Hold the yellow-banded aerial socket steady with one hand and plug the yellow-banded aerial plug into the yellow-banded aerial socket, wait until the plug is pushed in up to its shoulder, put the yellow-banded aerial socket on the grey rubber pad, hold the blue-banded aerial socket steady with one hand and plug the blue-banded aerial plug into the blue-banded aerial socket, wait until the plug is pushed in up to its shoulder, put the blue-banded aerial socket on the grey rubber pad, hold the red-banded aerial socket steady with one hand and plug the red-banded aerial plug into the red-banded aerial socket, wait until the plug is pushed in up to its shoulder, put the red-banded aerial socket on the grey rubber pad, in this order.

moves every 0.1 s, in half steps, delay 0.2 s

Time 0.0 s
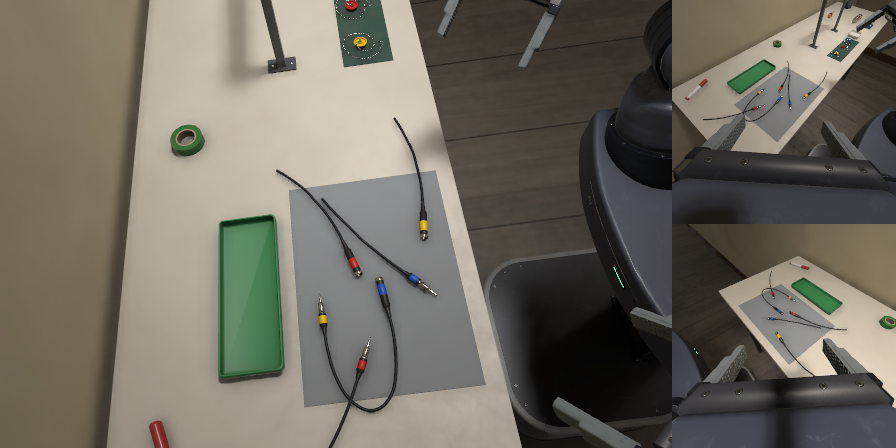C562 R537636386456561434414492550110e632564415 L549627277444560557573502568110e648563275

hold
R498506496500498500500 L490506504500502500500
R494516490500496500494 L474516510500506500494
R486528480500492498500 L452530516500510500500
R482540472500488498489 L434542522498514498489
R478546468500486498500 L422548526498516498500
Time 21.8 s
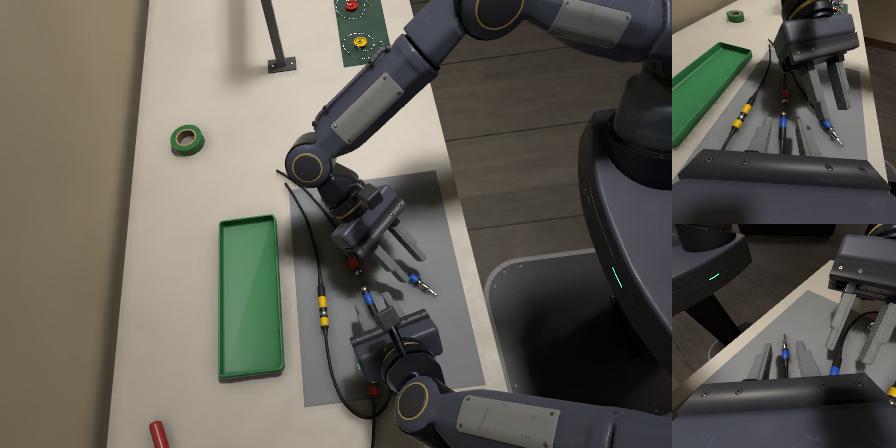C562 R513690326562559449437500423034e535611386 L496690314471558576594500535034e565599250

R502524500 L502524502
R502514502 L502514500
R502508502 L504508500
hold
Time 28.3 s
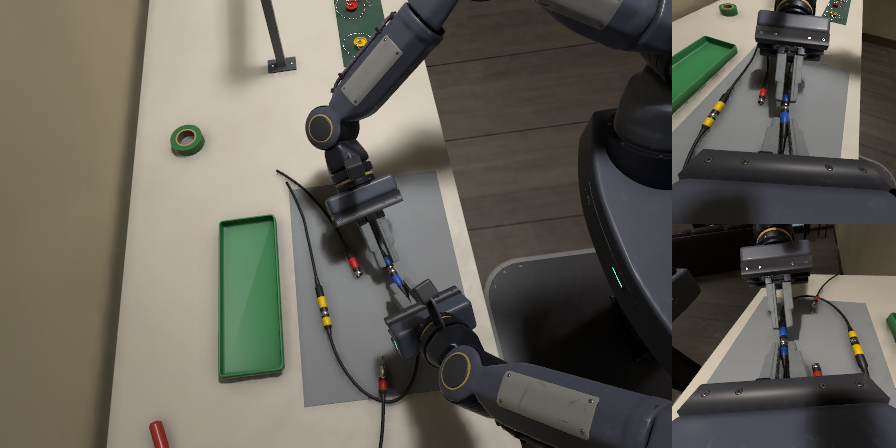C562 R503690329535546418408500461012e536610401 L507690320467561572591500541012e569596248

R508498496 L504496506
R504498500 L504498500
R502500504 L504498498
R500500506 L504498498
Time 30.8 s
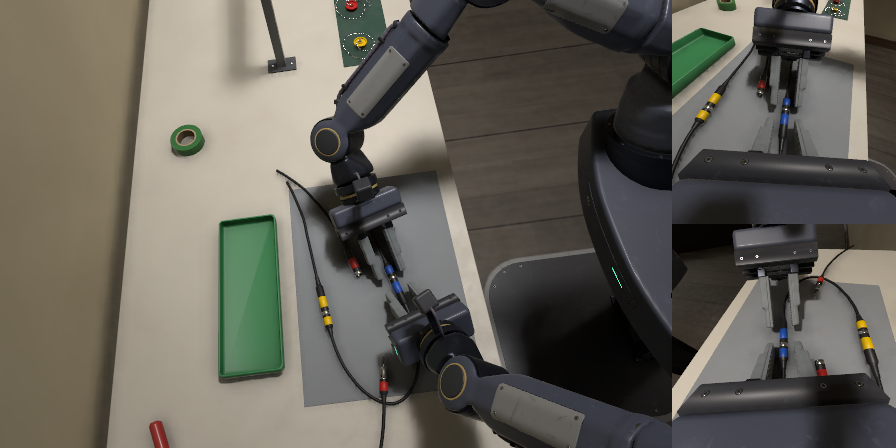C562 R504696328532559426408500460028e536608396 L507694320467559574591500541028e567601245

R474462518 L486464426500528500500
R464470522498502500506 L484478416500530500500
R460482526 L484490414500530500500
R460492526 L484496418502528500500
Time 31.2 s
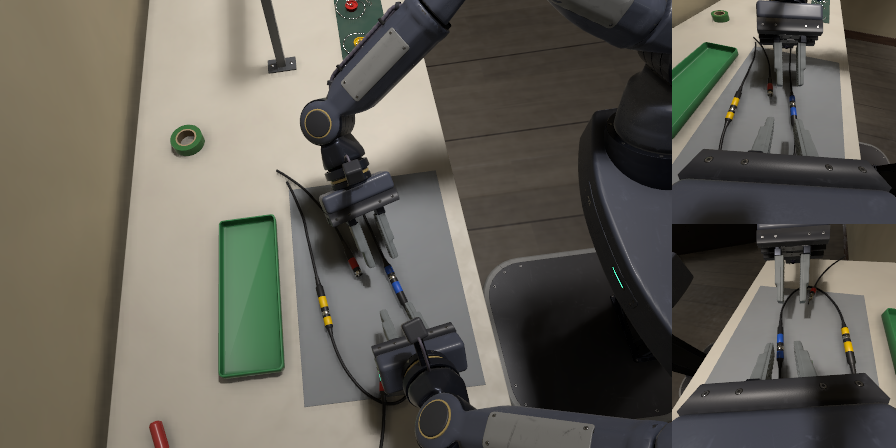C562 R500688331532559426408500460028e538604397 L505686306480559578597500525028e570594248

R460500524 L486504422502526500500
R466508520 L488510430500524500500
R476512514 L490516450500520500500
R486512508 L494518472500514500500
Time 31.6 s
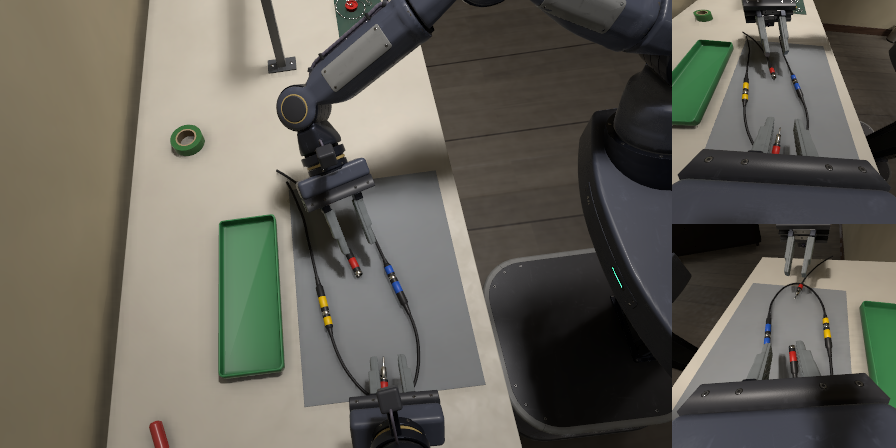C562 R491687336532558425408500461034e536609398 L501686289496559581600500505028e566602246

R496506504498502500500 L500512488
R500500502 L502502498500502500500
R502498500500500500500 L502498502
hold
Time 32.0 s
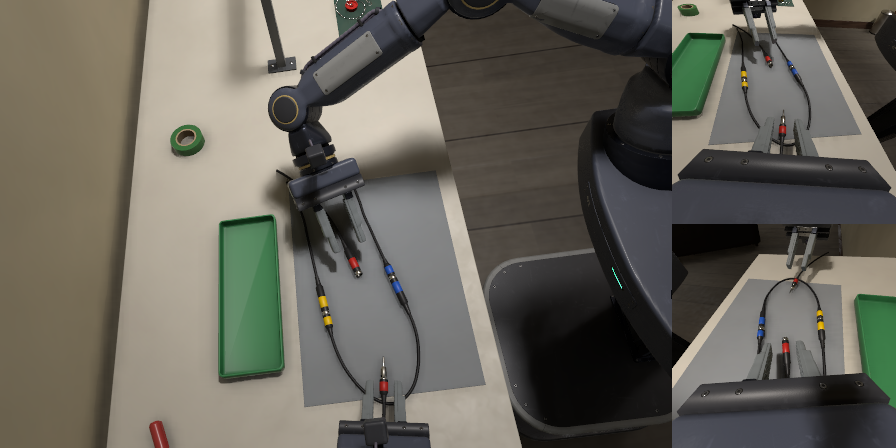C562 R488689337531558425408500462034e534613398 L500689283503559581600500496028e562609245

hold
R502512494 L502510510500500500497
R504526490 L504524518
R504532490 L504532514
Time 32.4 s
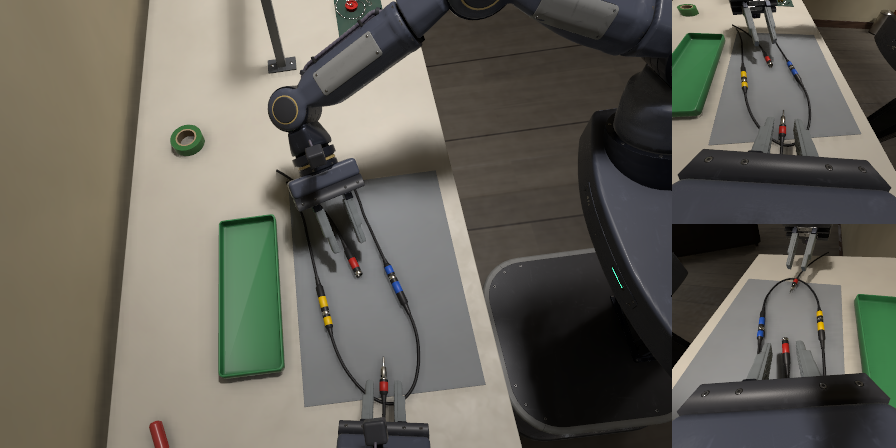C562 R488689337532558425408500461034e534613398 L500689283503559581600500496028e562610245

R502530496 L502530506
R502524500 L502522502
R502516502 L502516502
hold
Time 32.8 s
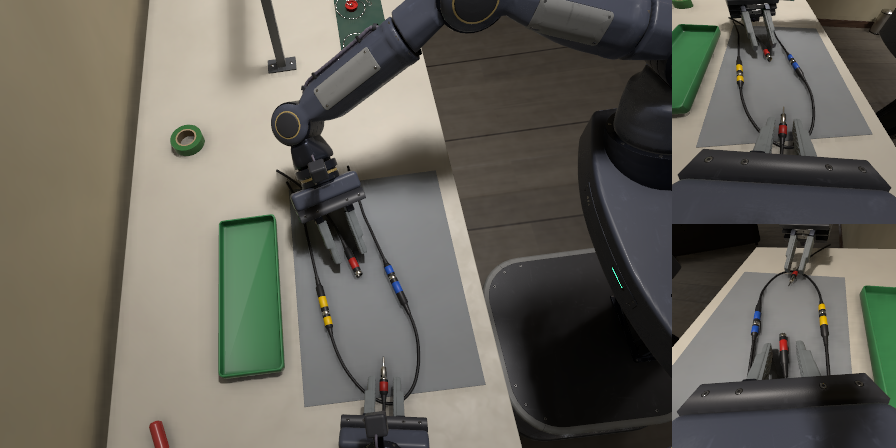C562 R488695335532558425408500461034e533618397 L500695285504559581600500496025e560613245

hold
R502500500500500500466 L502498500500498500475
hold
hold
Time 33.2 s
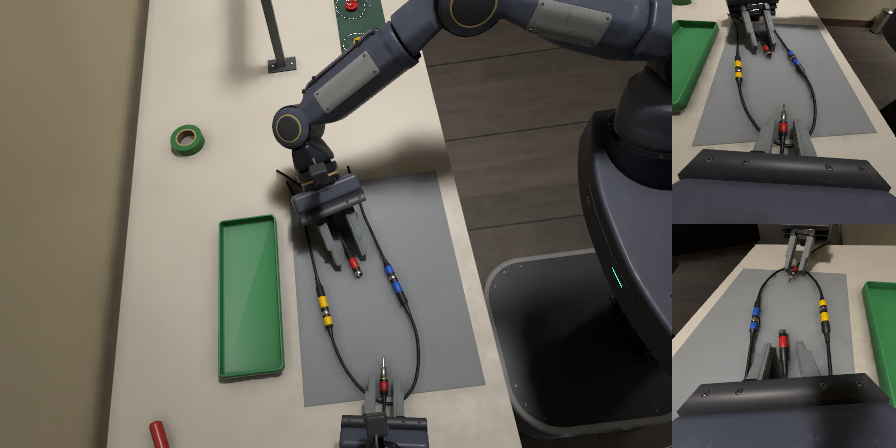C562 R488697335532558425408500461034e532619397 L500697285503559581600500496025e559614245

hold
hold
hold
hold
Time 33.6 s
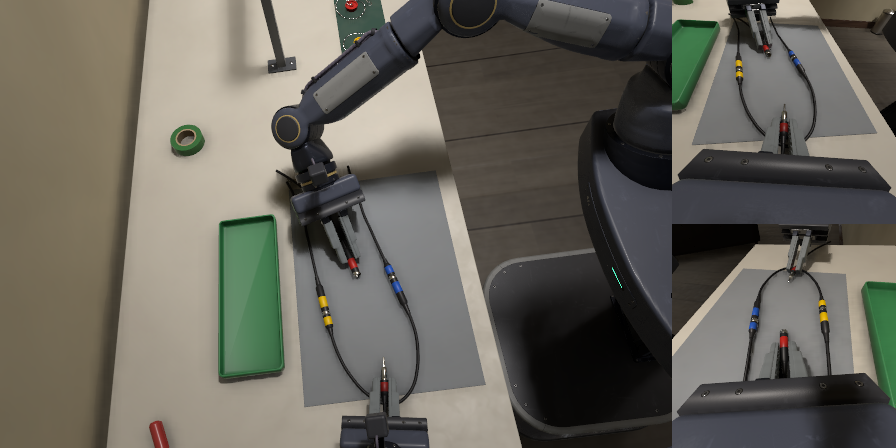C562 R488697335532558425408500461012e532619396 L500697285503558581600500497012e560614245

hold
R504486500 L502482504500498500500
R506474496500504500500 L500466510500494500500
R512462482500512500500e514456494 L498454534500484502500
R518462466500518500500 L494456558500476500500e524450506
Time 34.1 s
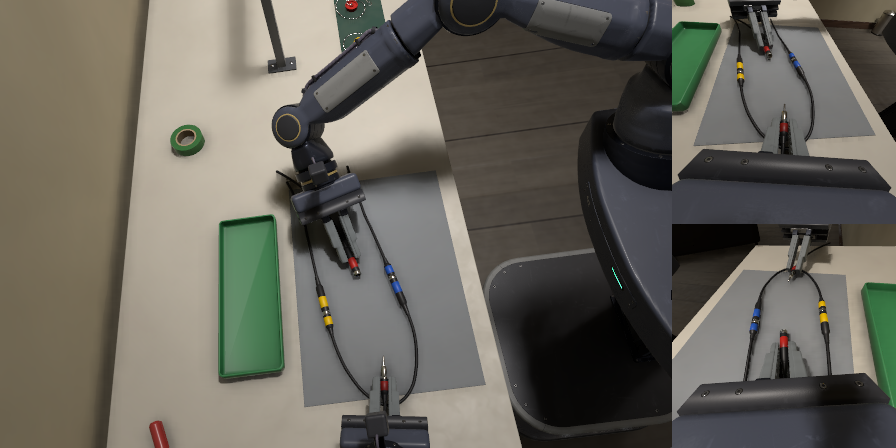C562 R488697335532558425408500461012e532619397 L500696286502558581600499497012e560613245

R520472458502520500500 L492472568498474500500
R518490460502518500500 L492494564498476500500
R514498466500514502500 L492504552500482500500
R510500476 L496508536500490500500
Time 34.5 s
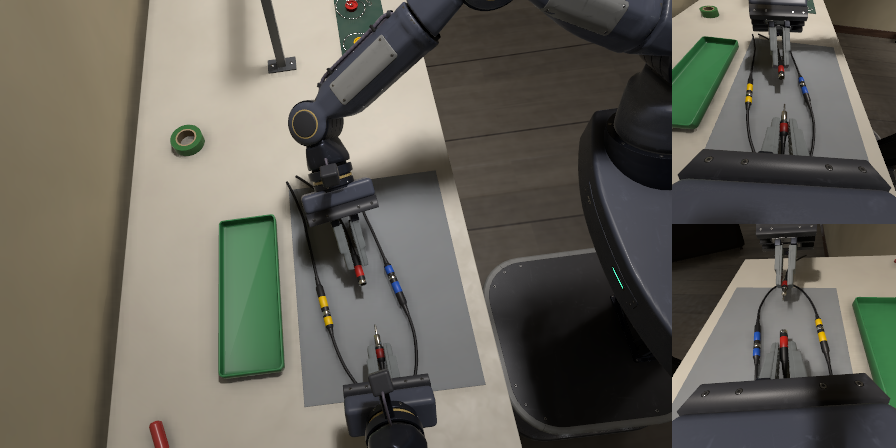C562 R491690329523558422404500472012e536608396 L498689296490559580599500512012e564603246

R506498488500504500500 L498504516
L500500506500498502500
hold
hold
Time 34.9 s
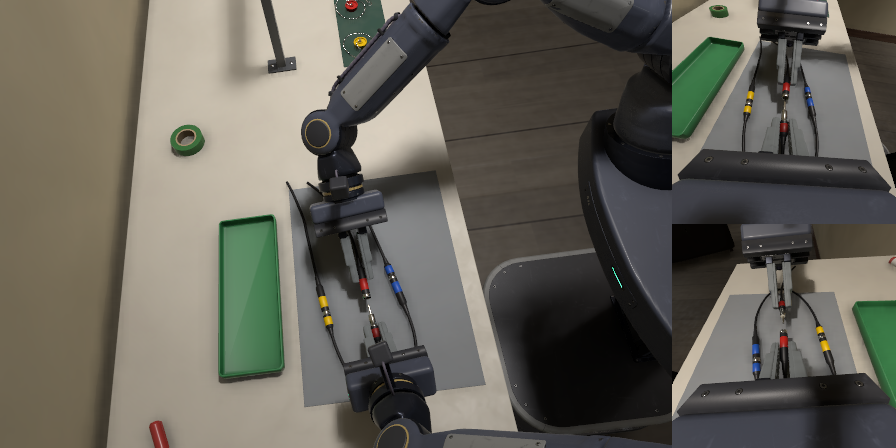C562 R493690323517558421402500479012e538605395 L497690304483559579598499521011e564602248

L502500504492500498500
L504502510484500496500
L502502514
L500500514
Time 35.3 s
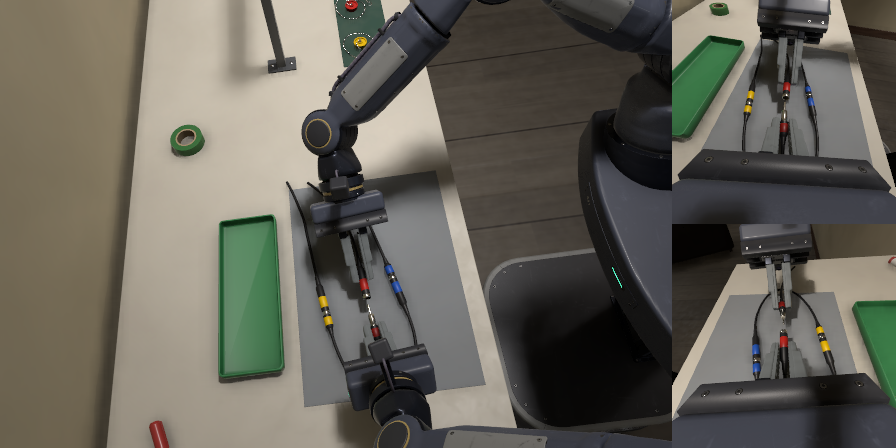C562 R493690323517558421402500479012e538605395 L497690304483560578598500522011e564601249

L498500514498500500500
L498498516
hold
hold
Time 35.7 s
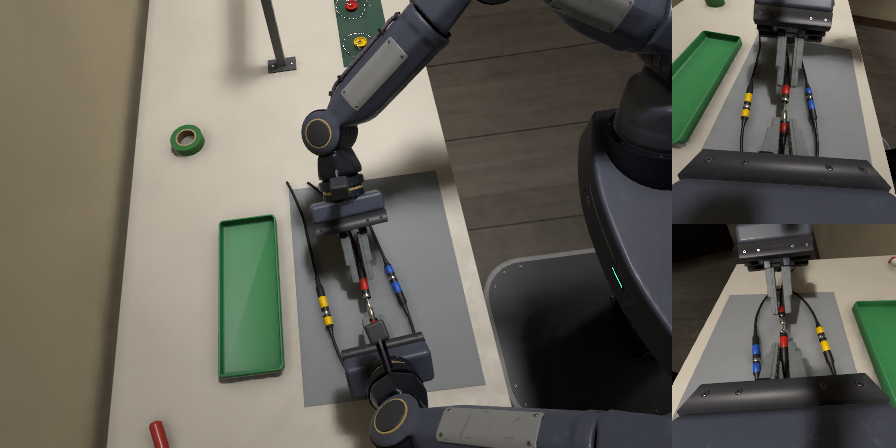C562 R493690323517558421402500479012e538605395 L496690307484565574598500521011e563599252

hold
R502498500 L502498504
L500498510
R502498500 L498498512
R502498498 L498498512
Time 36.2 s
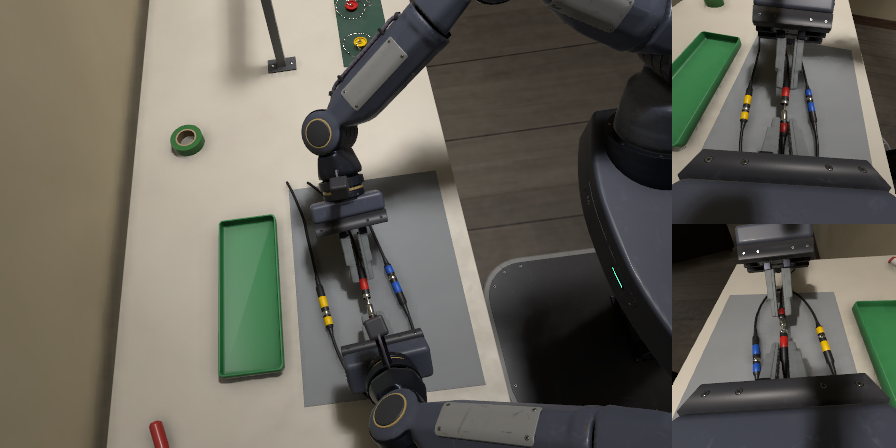C562 R493690323517558421402500479012e538605395 L496690308484565574598500522011e563599253

R504498494 L500498514
R504498492 L500498518
R506498488 L498498522
R506498486 L498498526
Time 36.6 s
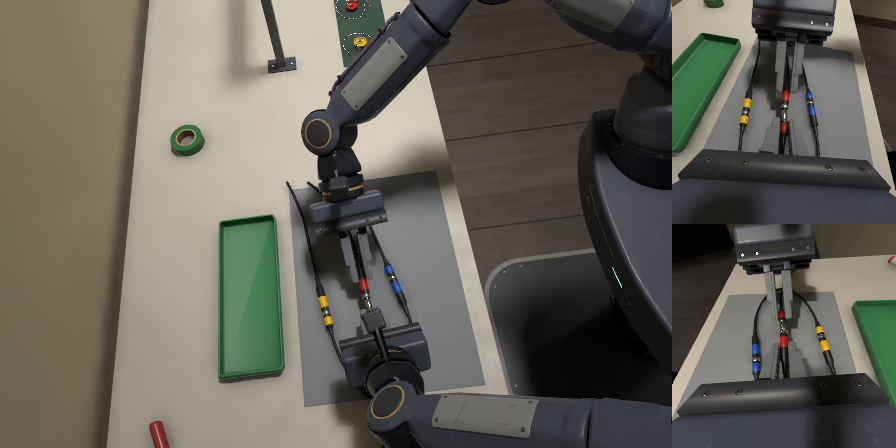C562 R493690323517559421402500479012e538605394 L496691310484565574598500522011e562599254

L496498534
L496496542
L498496538
hold
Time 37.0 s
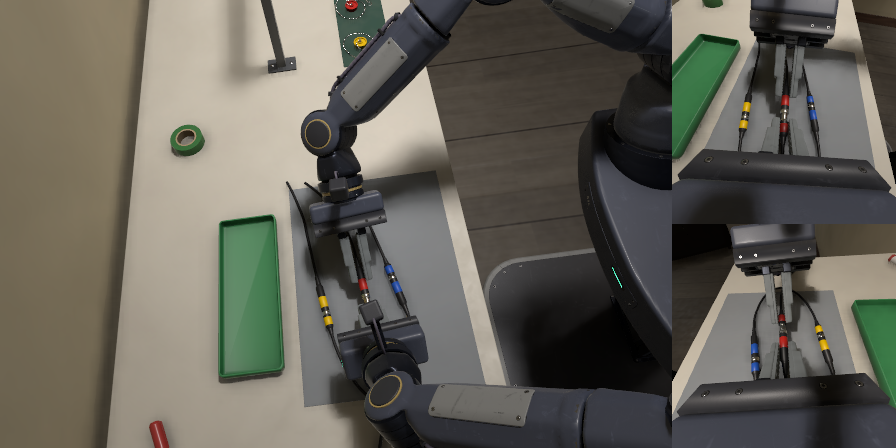C562 R492690323517560422402500479012e538605394 L495691312483566573598500522011e561599256

R508496490 L502498512
R506496496 L504498506
R504496500 L504498500
R504498504 L504498496
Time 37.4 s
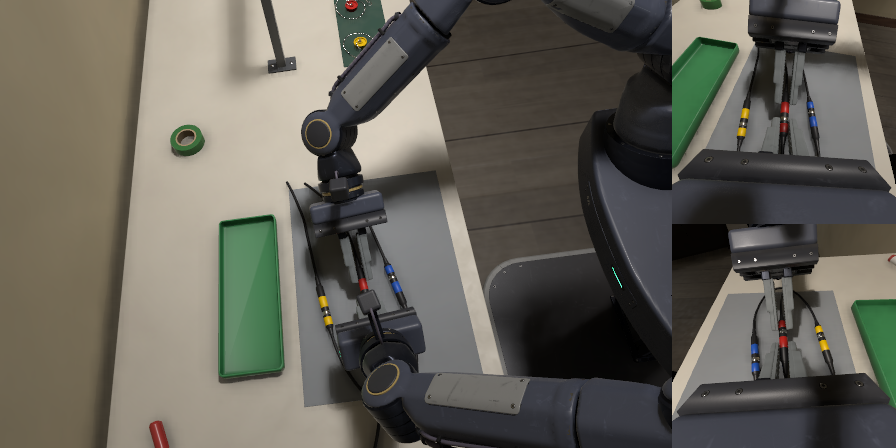C562 R492690323517560421402500479012e538605394 L494690315484566573598500522011e561599257

hold
hold
R500498506
hold
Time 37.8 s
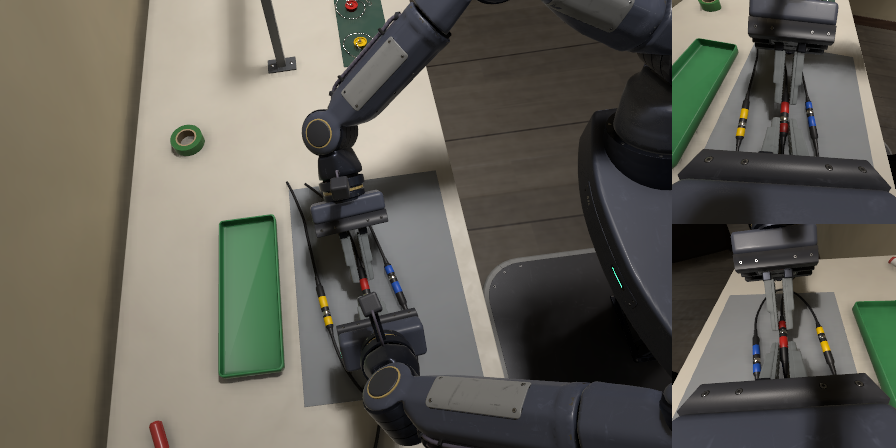C562 R493690323517558421402500479012e538605395 L495690315484565574598500521011e561599257

R500500504 L502502496
R500510504 L502512498
R502520502 L502522500
R502526502 L502526500
R502524500 L502526500
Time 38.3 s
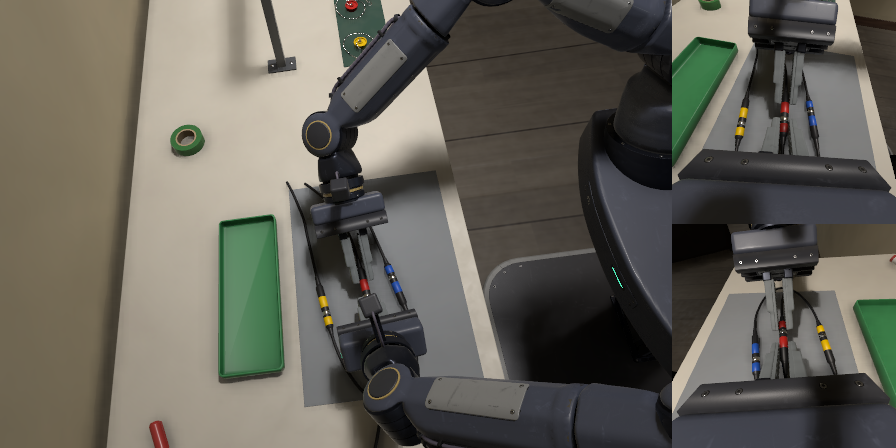C562 R493692323517559421402500479012e537606394 L495692315484565574598500521011e560600256

R502520502 L502520500
R502512500 L502512500
L502504500
R502500502
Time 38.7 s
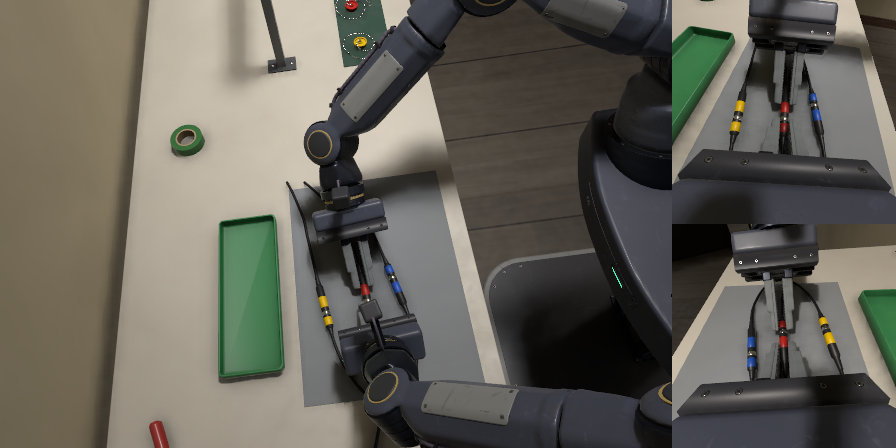C562 R493697323517559421402500479012e536609394 L495697315484565574598500521011e558603256

hold
hold
L502500500
hold
hold
hold
R502498502500500500516 L502500500500500500517
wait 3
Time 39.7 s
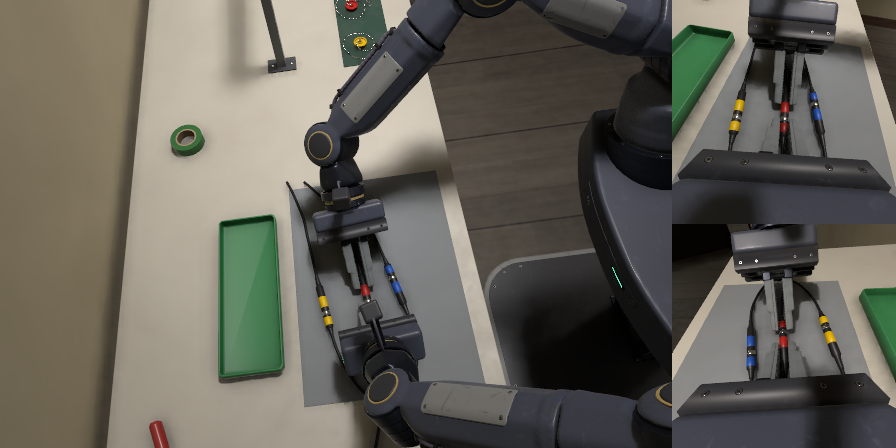C562 R493697323517559421402500479012e535610394 L495698315484565574598500521011e558604256

hold
hold
R502490500 L500492500
R502472502 L500474500
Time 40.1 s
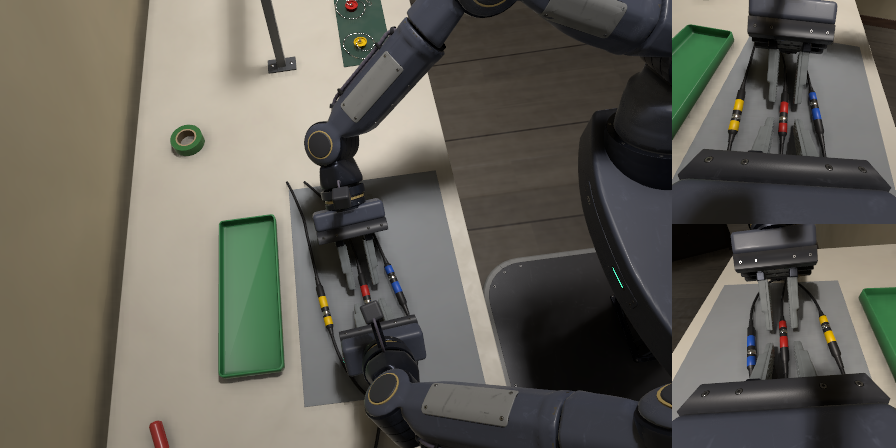C562 R493697323517559421402500479028e535610394 L495698315484565574598500521028e558604255

R506450508500500500504 L506450498500500500503
R510432514 L516430492
R516424524498500500515 L526424484500500500514
R522426536 L534428474
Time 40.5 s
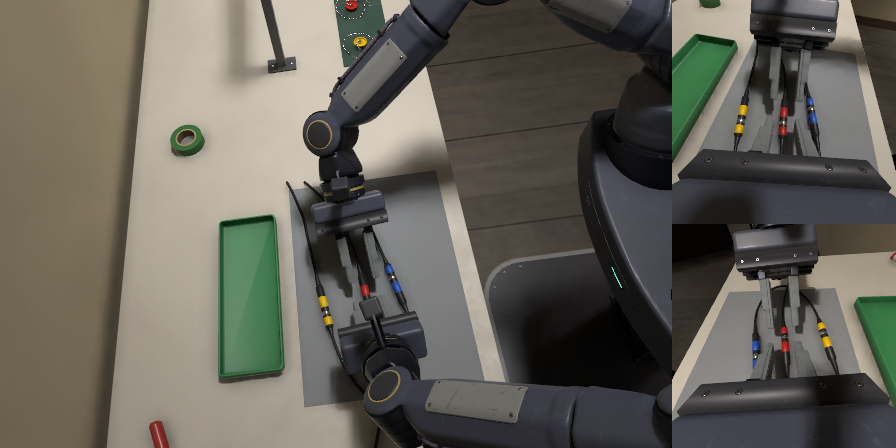C562 R493690324517559421402500479028e537606395 L495691314484565574598500522028e560600256

R528436548500500500523 L542436466500500500526
R532444556 L550444460
R532456554 L550456462
R526470546500498500500 L542470470
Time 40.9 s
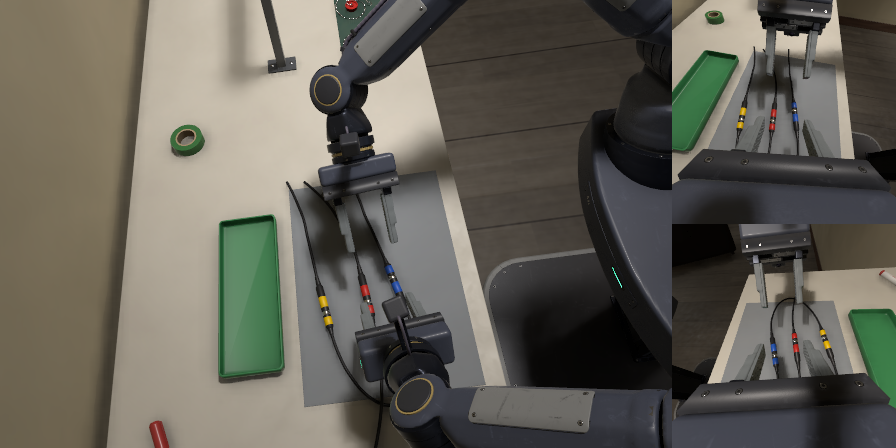C562 R498675333517558421402500479054e545594401 L503676308483565574598500522054e571589254

R516482528 L526482482
R506492512 L512492492
hold
hold
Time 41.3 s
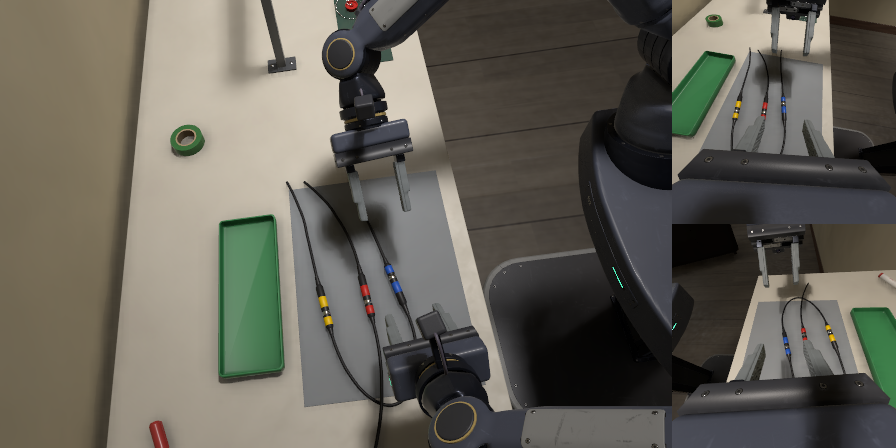C562 R502670341517558421402500479054e551587406 L510670302483565574598500522054e580582252

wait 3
L500498502
hold
L502498502
hold
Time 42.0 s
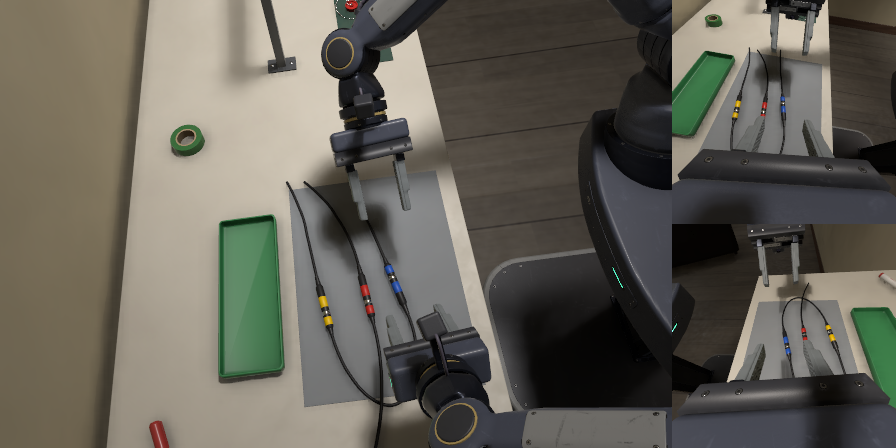C562 R502670341517558421402500479054e551587407 L510670302484565574598500522054e580582252

hold
hold
L502498500
hold
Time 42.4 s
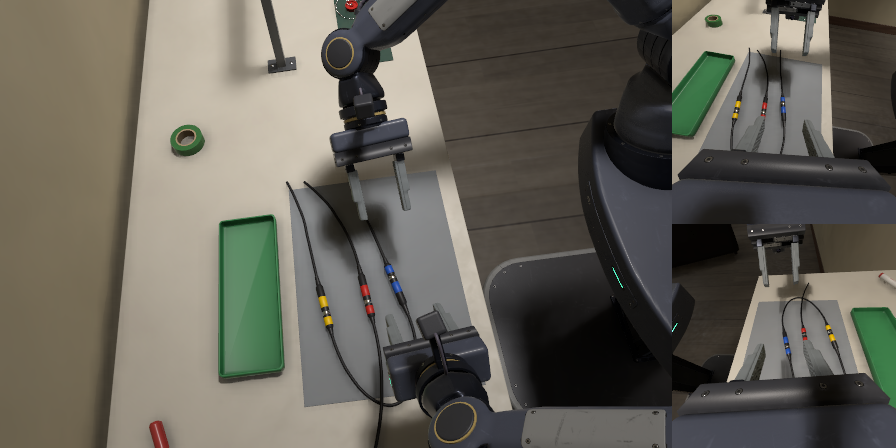C562 R502670341517558421402500479054e551587407 L510670303484565574598500522054e580582252

hold
hold
hold
hold
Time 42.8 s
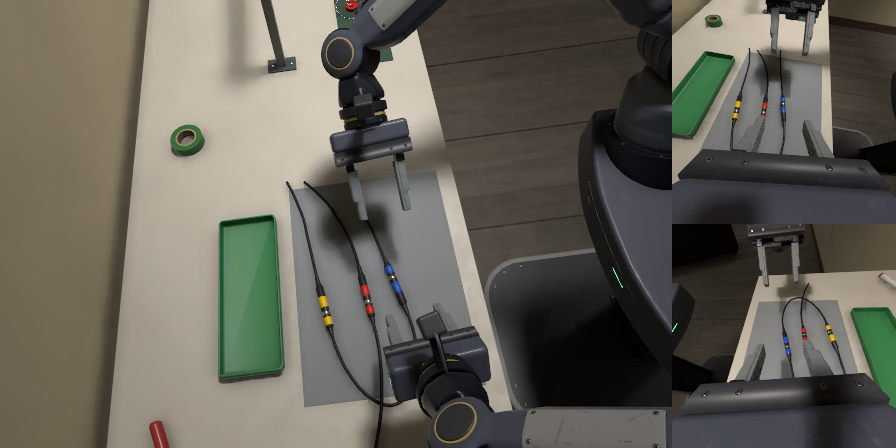C562 R502670341517558421402500479054e551587407 L510670302484565574598500522054e580582252

hold
hold
hold
hold
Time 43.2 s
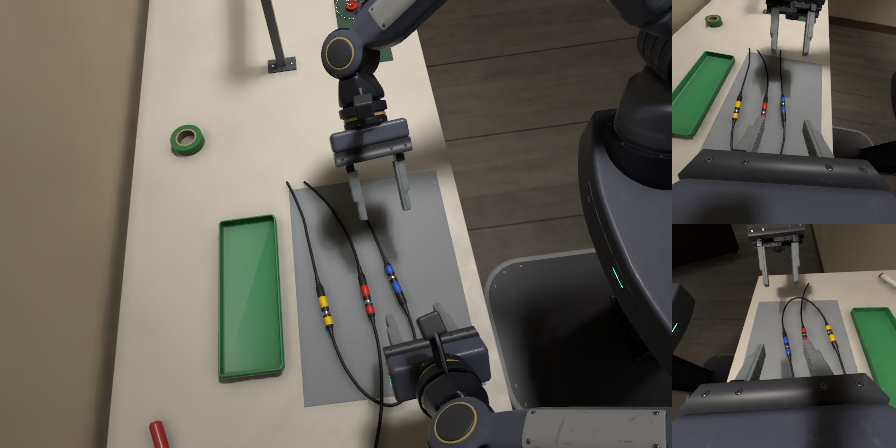C562 R502670341517558421402500479054e551587407 L510670302484565574598500522054e580582252

hold
hold
hold
hold
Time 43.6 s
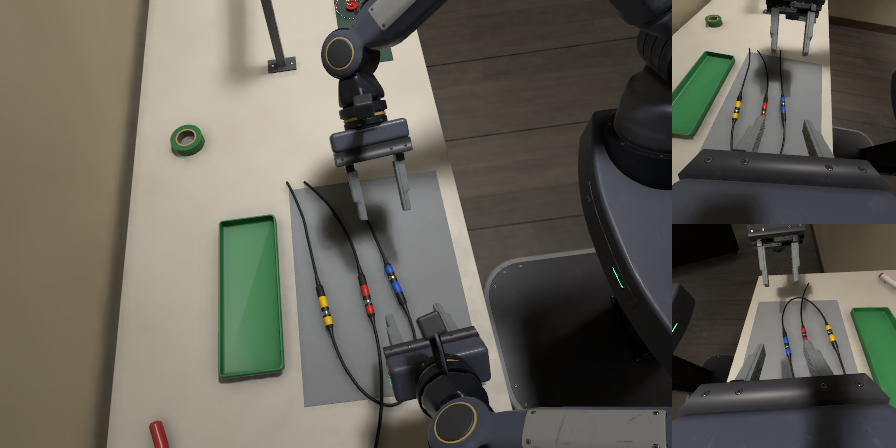C562 R502670341517558421402500479054e551587407 L510670302484565574598500522054e580582252

done
